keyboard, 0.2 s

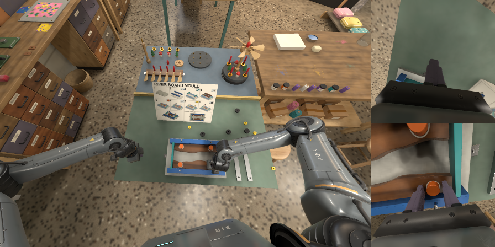R 166 827 56, 0 100 0, 100 0 -5, 44. L -273 753 115, 0 100 0, -21 0 98, 0. Base. Head -12 67. Camera 1706, 0 92 39, 100 0 0

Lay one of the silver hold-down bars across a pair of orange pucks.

R> d8 r15 w1
